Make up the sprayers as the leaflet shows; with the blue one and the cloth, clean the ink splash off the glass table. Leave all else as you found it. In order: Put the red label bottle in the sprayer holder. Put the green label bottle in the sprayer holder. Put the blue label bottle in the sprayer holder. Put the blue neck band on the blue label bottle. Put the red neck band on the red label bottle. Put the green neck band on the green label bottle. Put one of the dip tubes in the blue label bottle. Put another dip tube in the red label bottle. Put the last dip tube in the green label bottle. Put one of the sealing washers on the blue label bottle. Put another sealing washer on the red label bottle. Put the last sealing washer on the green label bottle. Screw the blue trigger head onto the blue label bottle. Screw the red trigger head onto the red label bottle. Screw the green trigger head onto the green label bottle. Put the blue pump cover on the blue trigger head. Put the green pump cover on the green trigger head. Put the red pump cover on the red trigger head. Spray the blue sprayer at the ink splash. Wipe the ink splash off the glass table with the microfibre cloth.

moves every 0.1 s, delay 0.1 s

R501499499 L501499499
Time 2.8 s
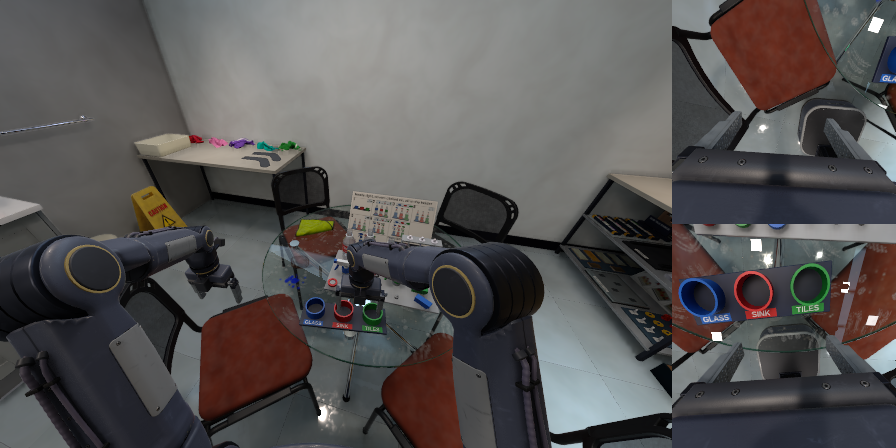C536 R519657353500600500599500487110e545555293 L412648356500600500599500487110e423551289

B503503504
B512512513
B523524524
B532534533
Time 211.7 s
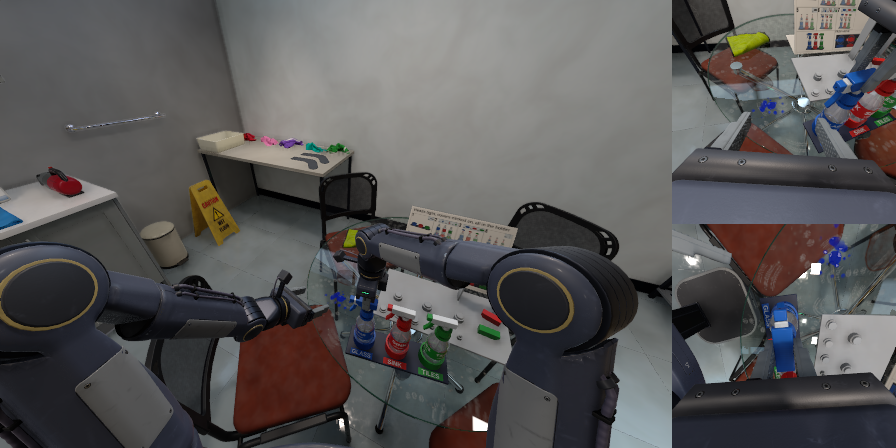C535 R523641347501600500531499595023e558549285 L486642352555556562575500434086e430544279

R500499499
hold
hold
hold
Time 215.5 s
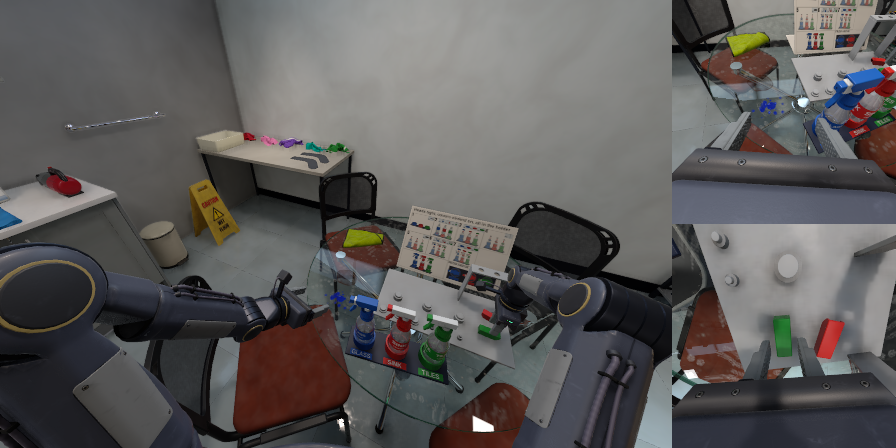C536 R631679351500600500547500588035e600575295 L486642352555556562575500434086e430544278

hold
hold
hold
R500510498500501500500
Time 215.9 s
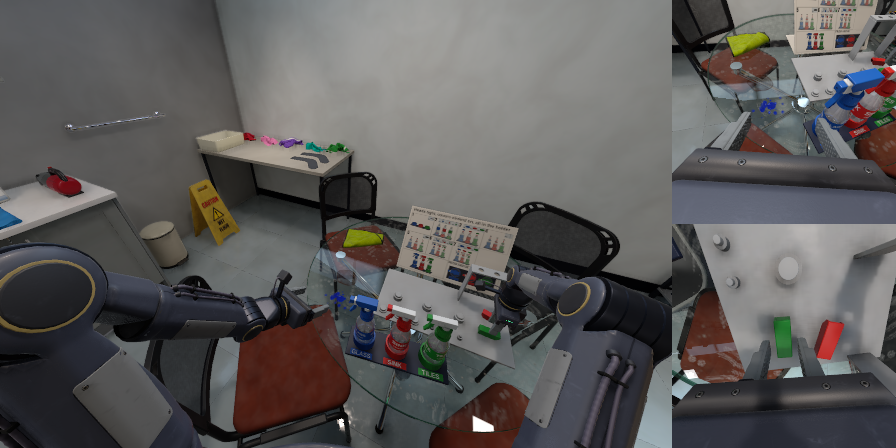C536 R631679351500600500547500588035e600575295 L486642352555556562575500434086e430544278

R500519498
R500521498500501500500
R500517499
R500509499
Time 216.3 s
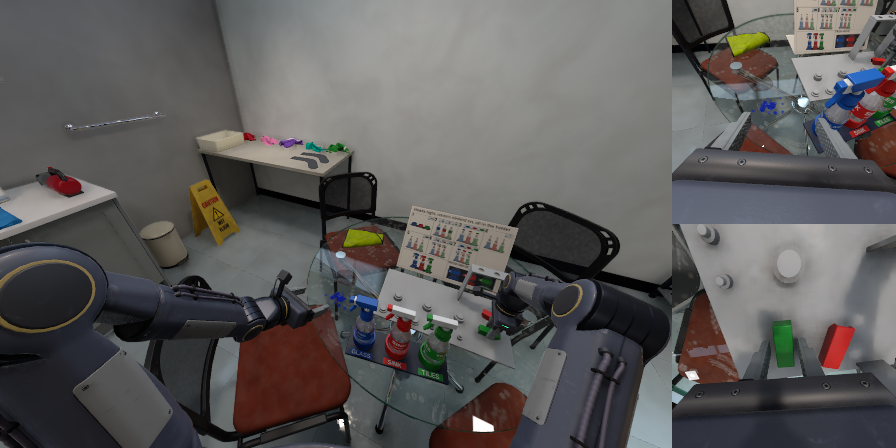C536 R631687351500600500548500588035e602580297 L486642352555556562575500434086e430544278

hold
hold
R499499499500500499465
hold
hold
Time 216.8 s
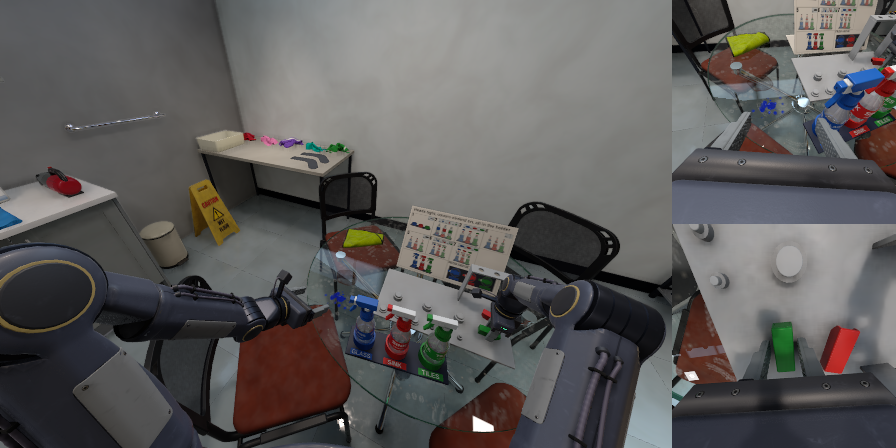C536 R631688351500600500548500588035e601580297 L486641352555556562575500434086e430544278

hold
hold
hold
hold
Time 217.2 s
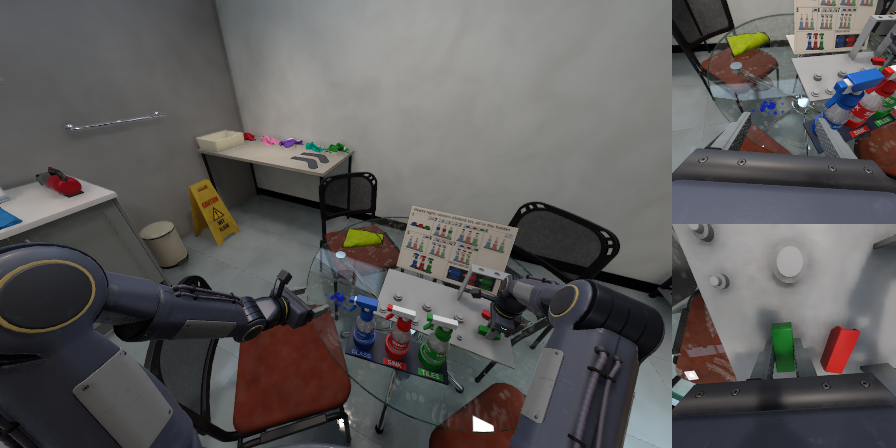C536 R631688351500600500548500588023e601580297 L486642352555556562575500434086e430544278

hold
R499486500
R498473499500502500500
R494462497500513500500
R488460495500527501500
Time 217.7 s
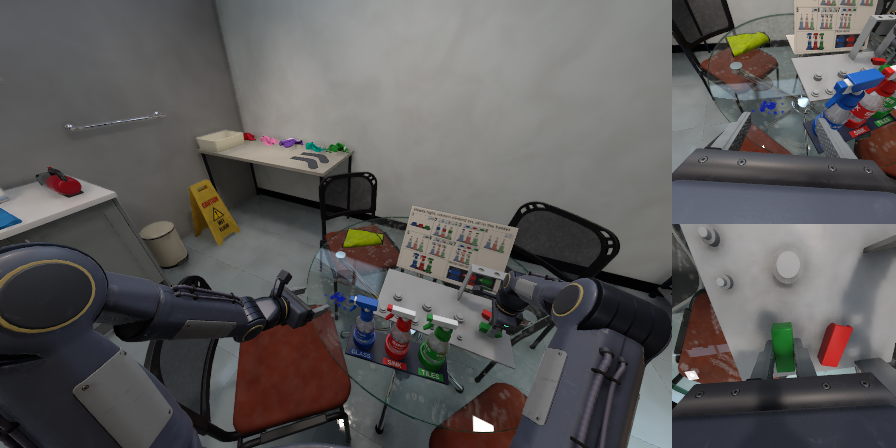C536 R630683351500600500549500587023e600577295 L486642352555556562575500434086e430544278

R481460493500540501500
R476461492500548500500
R473464491500551500500
R470465490500553500500
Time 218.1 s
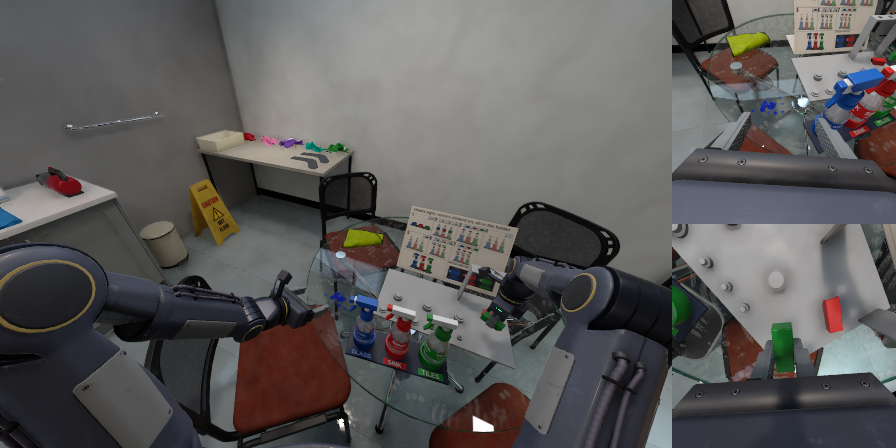C536 R622664348500600501591500541023e589561289 L486642352555556562575500434086e430544278

R468467489499554501500
R468468488499553501500
R468470488500553501500
R467471488500553500500
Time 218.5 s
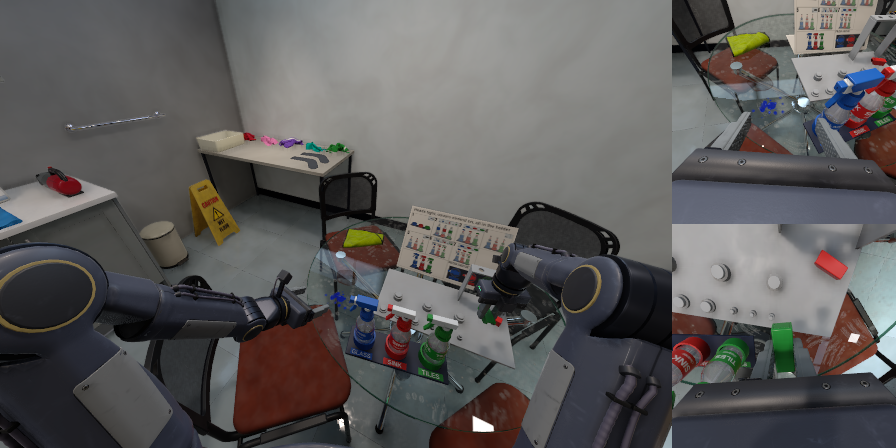C536 R609650344500600500593500464023e578551281 L486642352555556562575500434086e430544278

R465471489499553500500e472483482
R464472488499553501500e473485481
R464474488500553501500e476486479
R464475487500553501500
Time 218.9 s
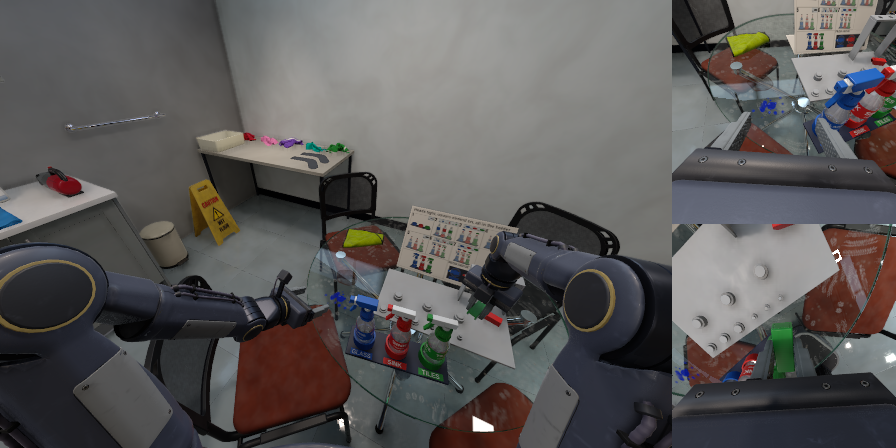C536 R594638339500600500542501409023e567544272 L486641352555556562575500434086e430544278

R467479489500547501500
R470484490499540501500
R473492491499528500500
R476499491500516500500
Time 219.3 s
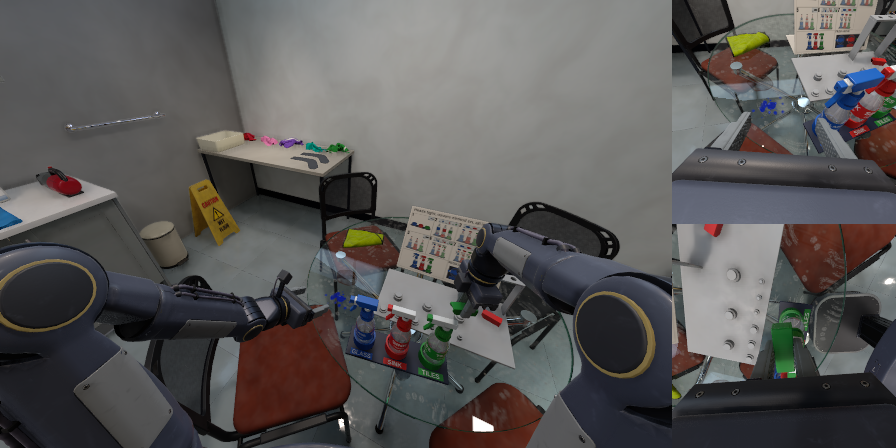C536 R580630335499600501479500402023e560540265 L486642352555556562575500434086e430544278

R484507494500507500500
R491512496
R496510498
hold
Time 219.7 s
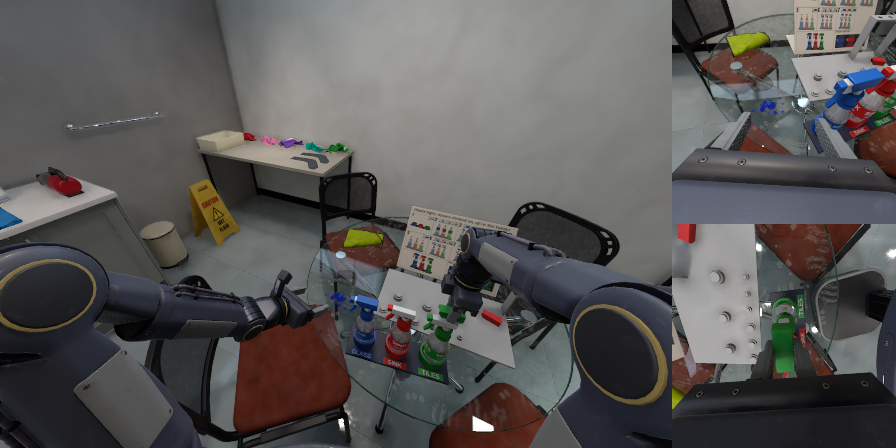C536 R574634332499600500469500405023e558540264 L486642352555556562575500434086e430544278

hold
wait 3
R501500499
hold
hold
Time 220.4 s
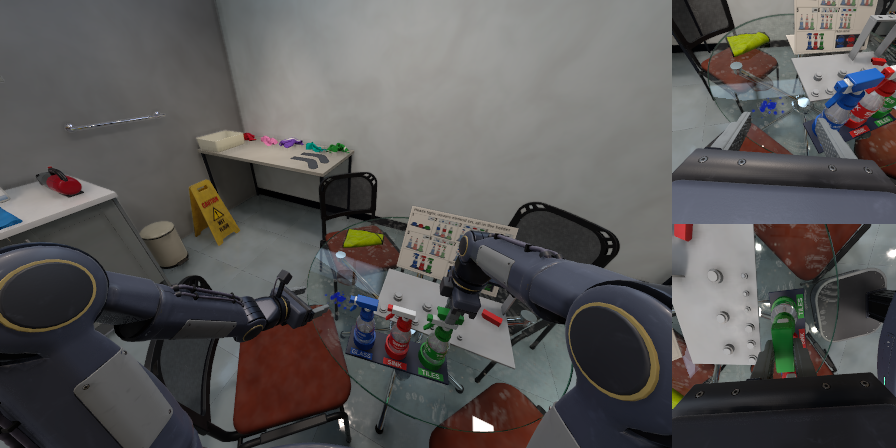C536 R574634333499600500469500405023e558540264 L486642352555556562575500434086e430544278

hold
R499500498
R499502498500499500500
R499504499
R500505499
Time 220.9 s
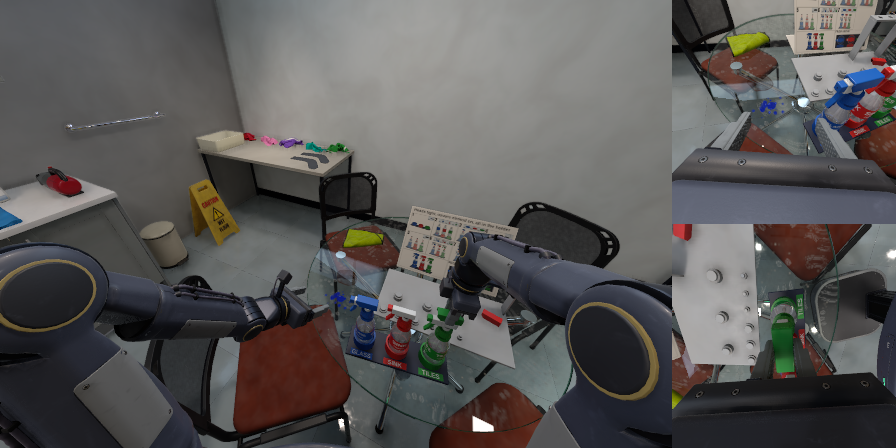C536 R574635332499600500470500405023e558540265 L486642352555556562575500434086e430544278

R500505499
R500505499
R499506499
R500499499
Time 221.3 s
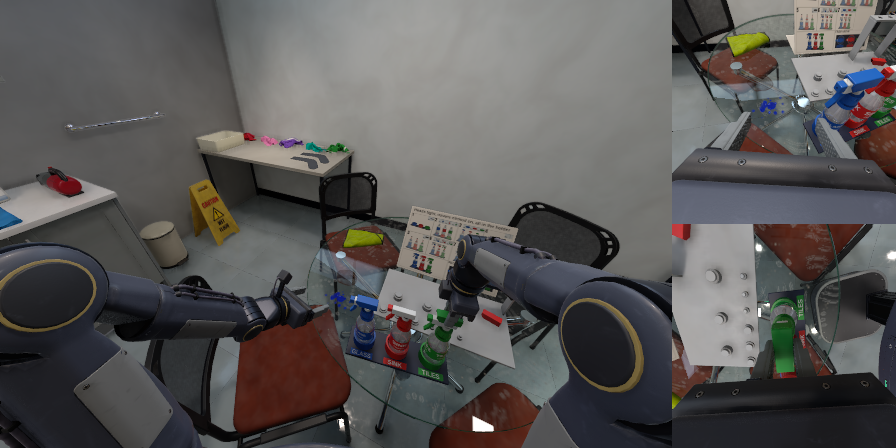C535 R574637333500600500470500405023e558541266 L486642352555556562575500434086e431544278

R500499499
hold
hold
hold
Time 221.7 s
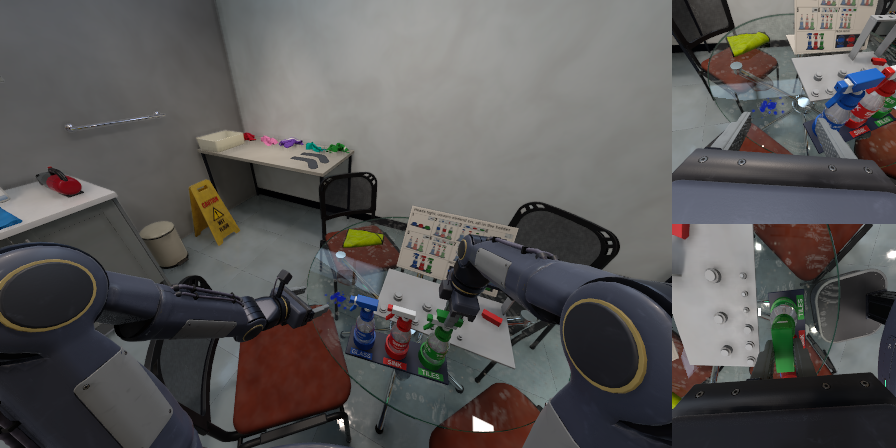C536 R574637332499600500470500405023e558540265 L486642352555556562575500434086e430544278

hold
R500500499
R500502499
R499504499
R500505499
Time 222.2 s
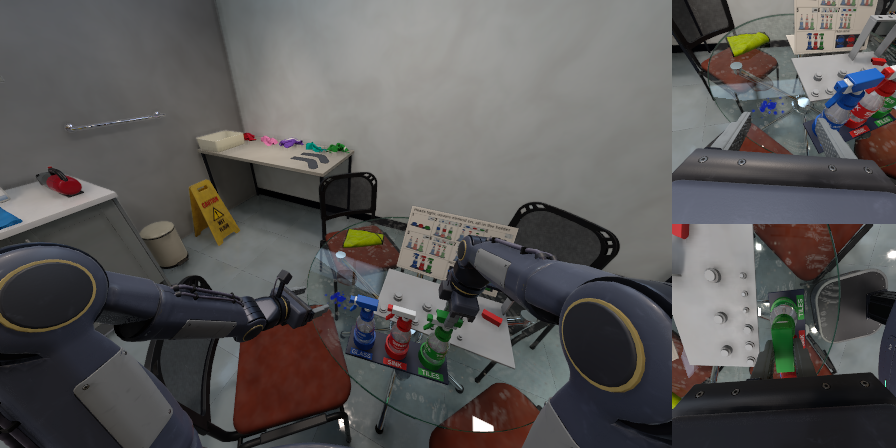C536 R574638332499600500470500405023e558541266 L486642352555556562575500434086e430544278

R500505499
R500505499
R500504499
hold
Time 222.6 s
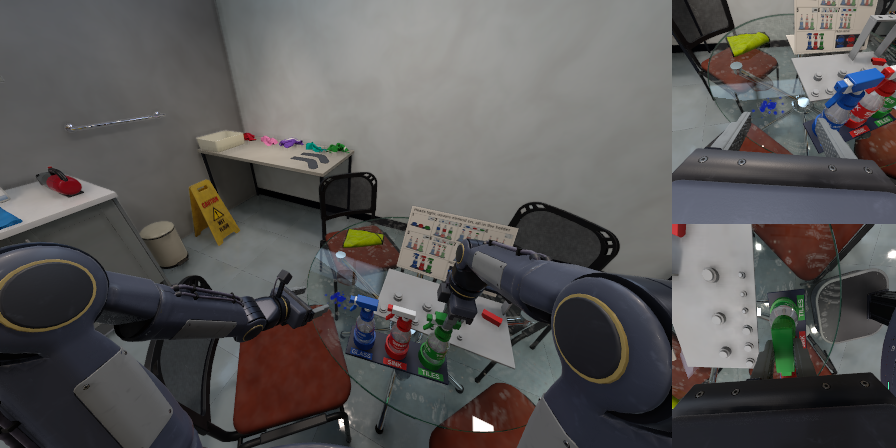C536 R574640332499600500470500405023e558541267 L486642352555556562575500434086e430544278

hold
hold
R500502499
R500505499
R500508499
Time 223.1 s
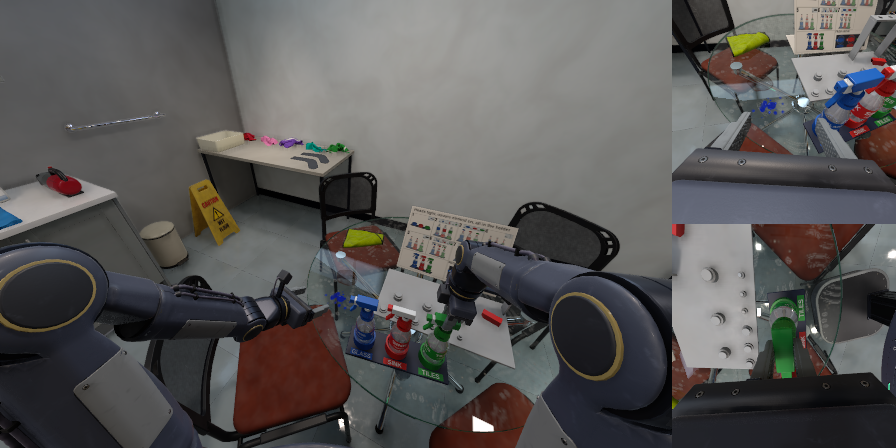C536 R574641332499600500470500405023e557541268 L486642352555556562575500434086e430544278

R500510499
R500513499
R500516499
R500517499
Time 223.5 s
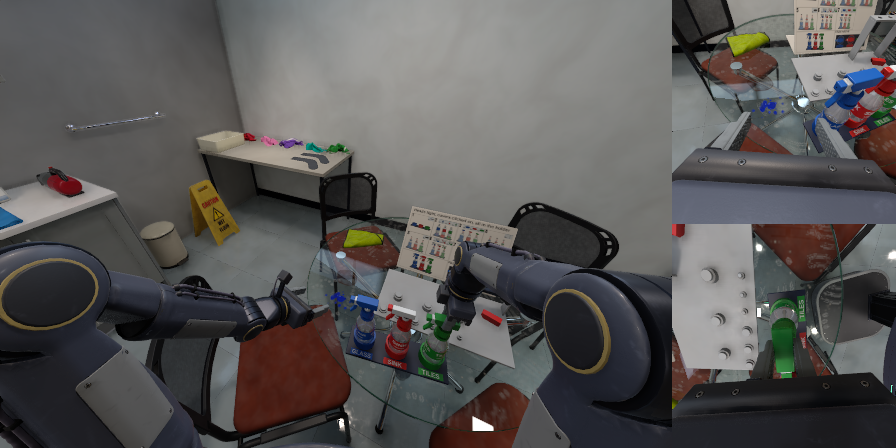C535 R575641333500600500470500405023e558542269 L486642352555555563575500434086e431544279

hold
hold
R500509499
R500502499500500501512
R500500499
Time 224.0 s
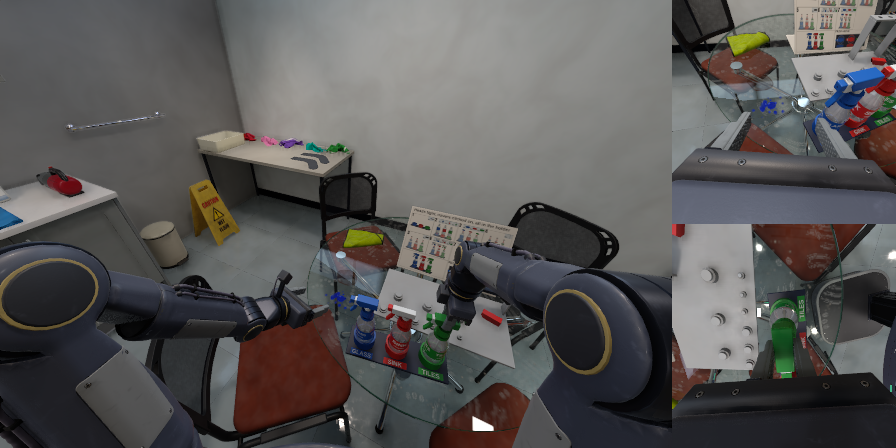C535 R574641333500600500470500405023e557541269 L486642352555556562575500434086e431544279

hold
R500500498
hold
hold
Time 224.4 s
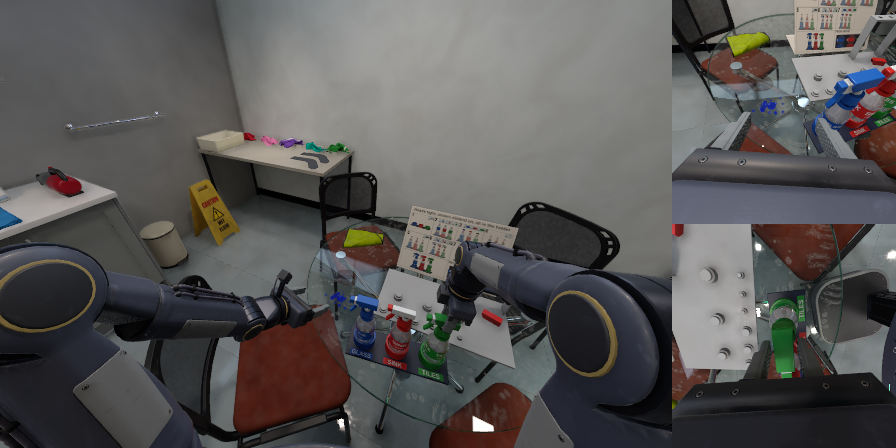C536 R574641332499600500470500405035e558541268 L486641352555556562575500434086e430544278

hold
hold
R500487499
R503476500501499500500
R514478501502493501500
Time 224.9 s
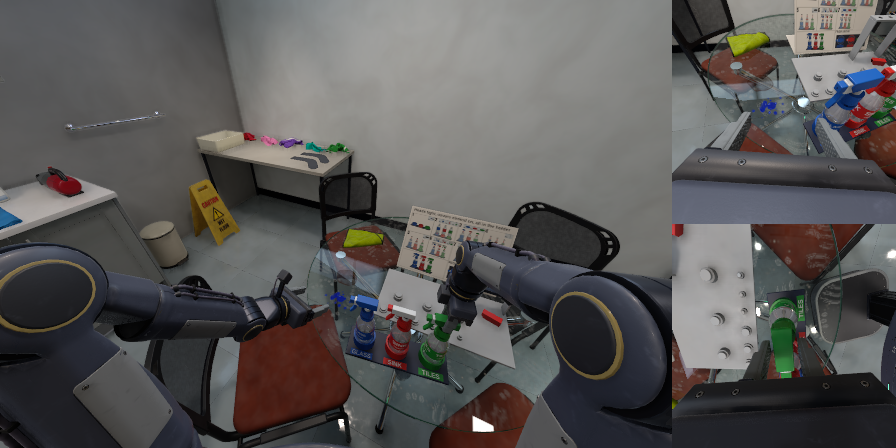C536 R574638332499600501470500404035e559540264 L486642352555556562575500434086e430544278

R526487504503485502500
R536498507505473503500
R541506508508463504500
R543513509510458504500
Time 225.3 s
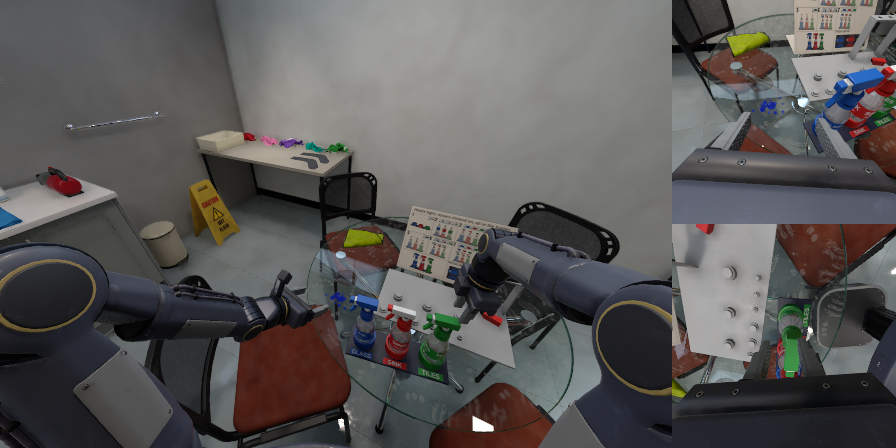C536 R586634335494600505499505400035e568542265 L486642352555556562575500434086e430544278

R545516510512454503500
R545519511514453501500
R544520511515454500500
R544522512517454499500
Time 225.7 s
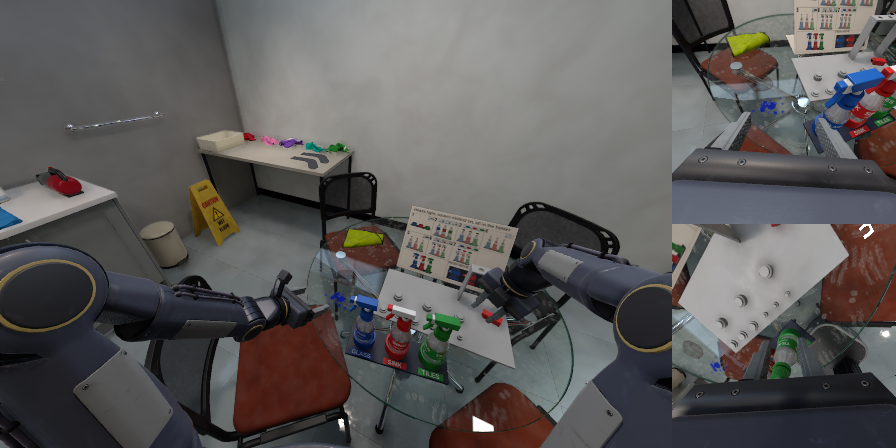C536 R605641340483597516559523423035e581548272 L486642352555556562575500434086e430544278

R544525513519453498500
R543527514521454496500
R540528515521455494500
R537530517522456493500
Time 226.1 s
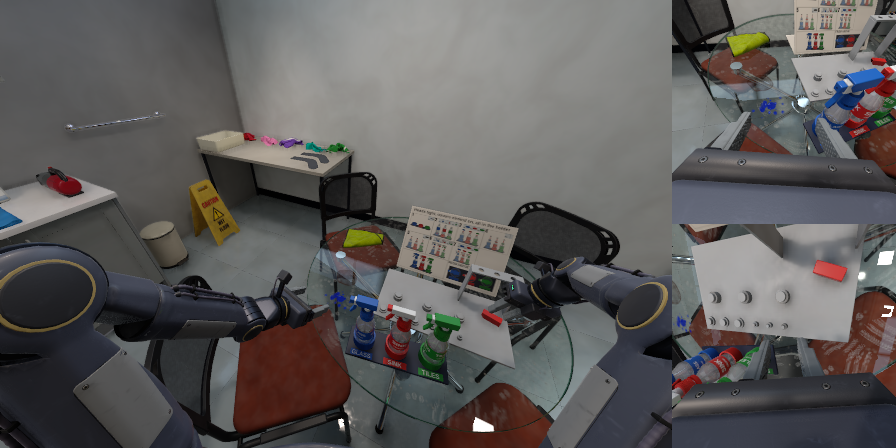C536 R621651345473593526591533477035e594556278 L486642352555556562575500434086e430544278

R534532520524456492500e539545515
R530533521525459491500
R523532521524463491500
R516529519519471492500
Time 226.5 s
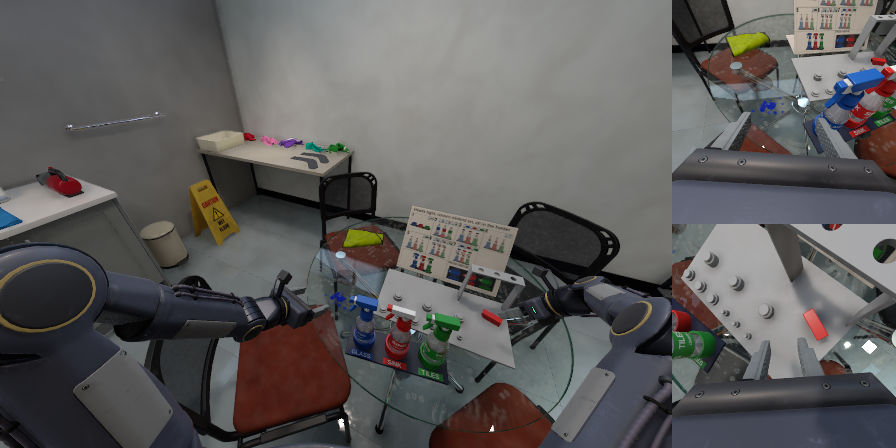C536 R637666355461585537584516552035e614580284 L486642352555556562575500434086e430544278

R511526517513481494500
R506522516507490497500
R504520514503496499500
R502511508
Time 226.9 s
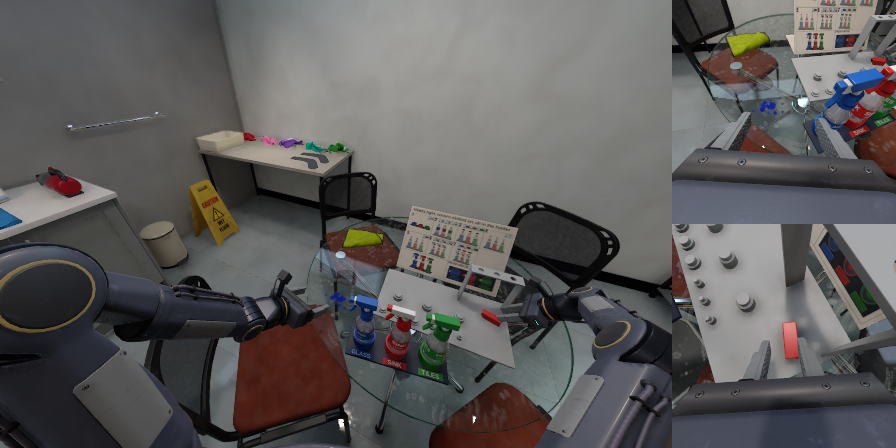C536 R641677363457581540568501573035e618595289 L486642352555556562575500434086e430544278

R500504502
R499499500
hold
hold
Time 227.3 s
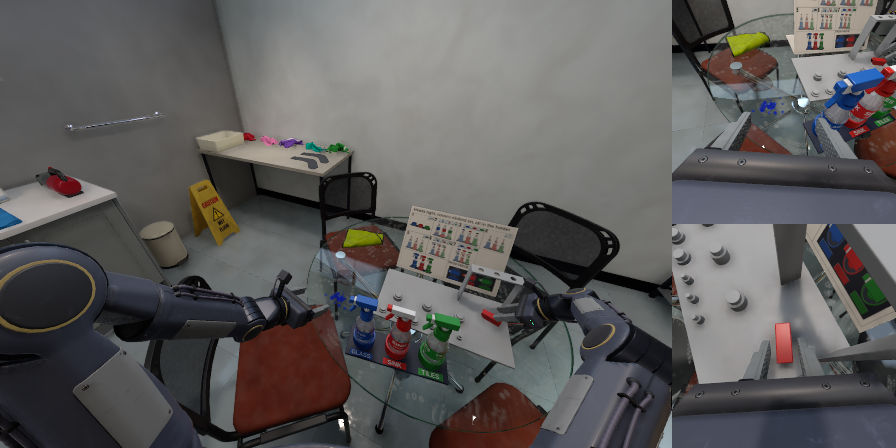C536 R642679364457581540568500573035e619597290 L486642352555556562575500434086e430544278

R499506499500501499500
R499514498
R499517498
R500515499
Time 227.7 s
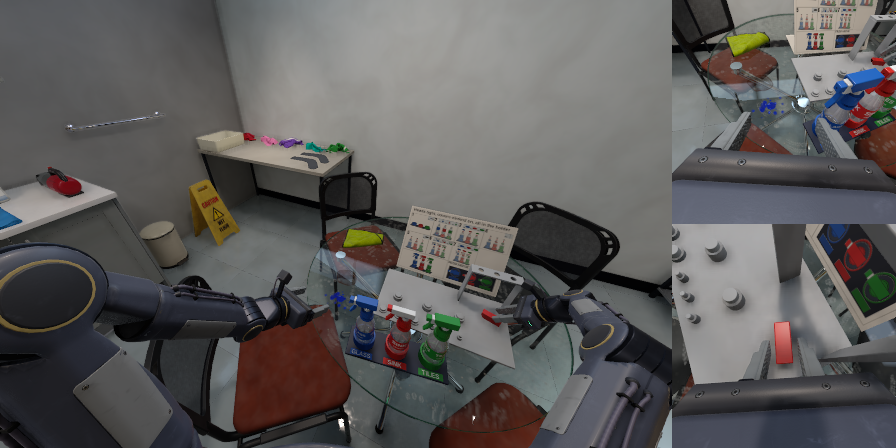C536 R642683364458581541569500572035e619599290 L486642352555556562575500434086e430544278

R499509499
R499503499
hold
R499498499500500500465
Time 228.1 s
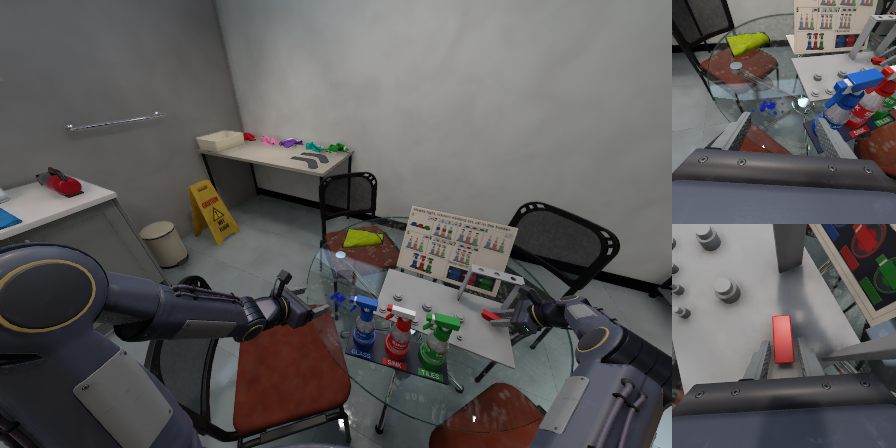C536 R642687364458581541569500572035e619601290 L486642352555556562575500434086e430544278

R499499499
hold
hold
hold
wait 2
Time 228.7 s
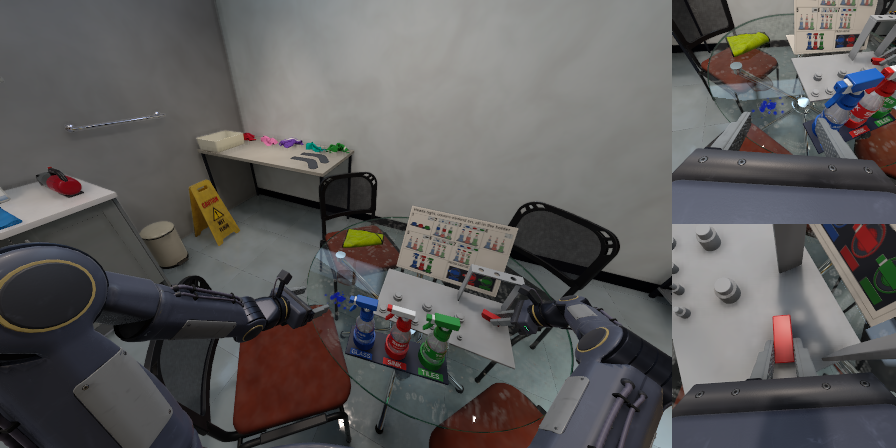C536 R642687364458581541569500572023e619601290 L486642352555556562575500434086e430544278

hold
hold
hold
R499498500
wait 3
R496486495
R490474491
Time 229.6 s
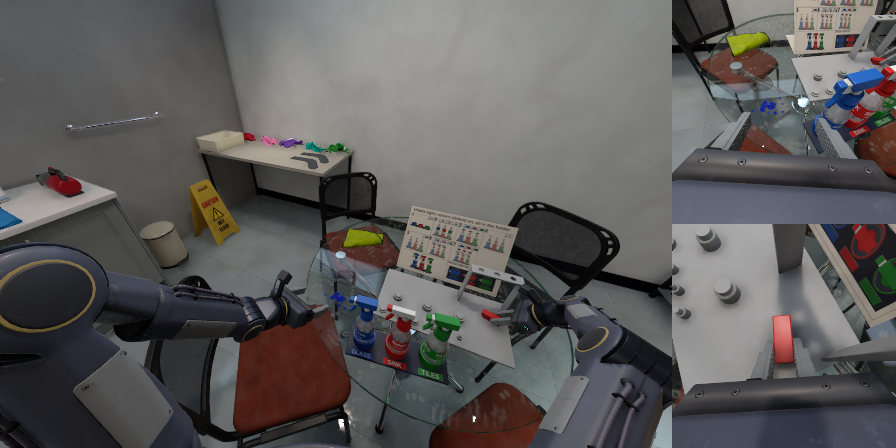C536 R642686364458581541569500572023e619599289 L486642352555556562575500434086e430544278

R477464490500497499500
R464463491500495499500
R456462493500494500500
R454466493499493500500e478462493
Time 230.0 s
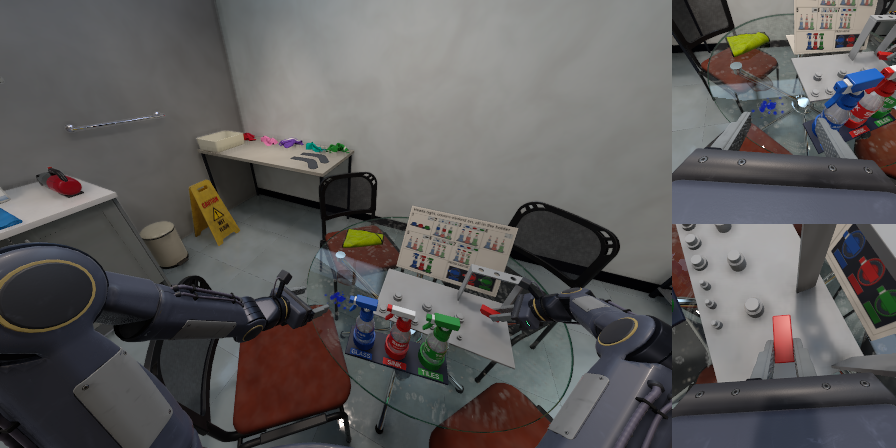C536 R633674361457581540567499574023e615585286 L486642352555556562575500434086e430544278

R453467493499492500500
R453468492499493500500
R451468491500493500500
R452470491500493500500
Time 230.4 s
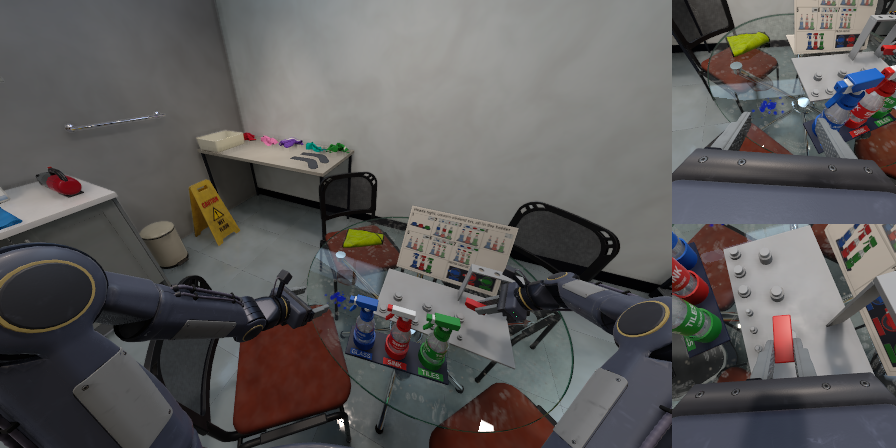C536 R613660358454582534559499581023e606569281 L486641352555556562575500434086e430544278

R451470490500493500500
R451471489500493500500
R452472488500493501500
R451472487500493501500
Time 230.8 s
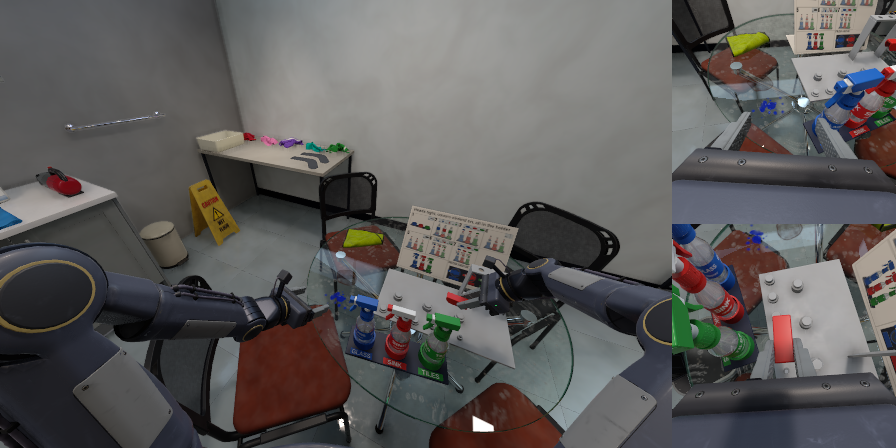C536 R590646353451582529549499587023e596555272 L486641352555556562575500434086e430544278

R452473485500493501500
R452474484500493501500
R452475482500493500500
R453479482500493500500
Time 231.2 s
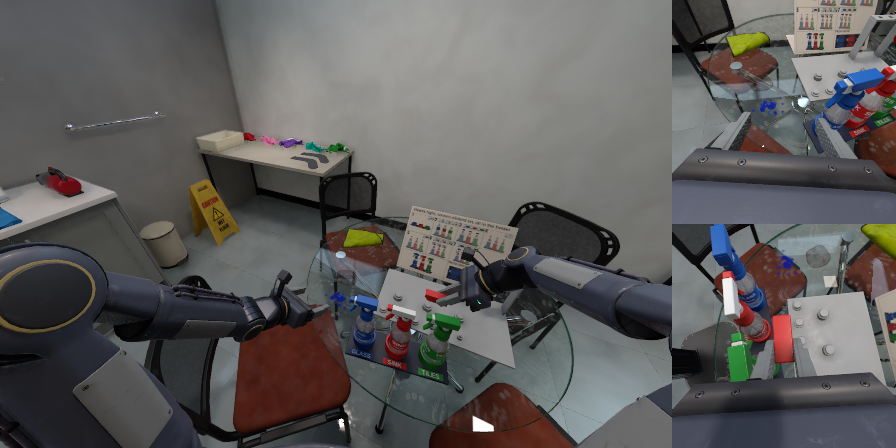C536 R570635347447581524541499591023e590548264 L486641352555556562575500434086e430544278

R456486482500495501500
R462494483500497501500
R475504488
R485510492
